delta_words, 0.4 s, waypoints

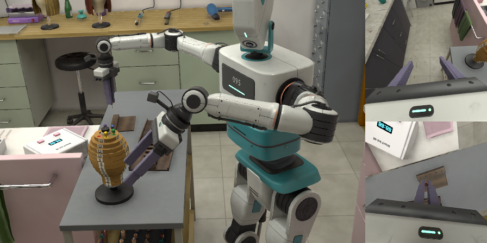R -368 860 1963, 0 100 1, 44 0 90, 10. L -175 669 1069, -70 71 -7, -9 1 100, 91. Base. Camera 994, -2 45 89, 100 6 0

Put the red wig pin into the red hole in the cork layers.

R right 7 up 57 near 132 ccw 13 close 10 L right 0 tipaway 0 B500500500
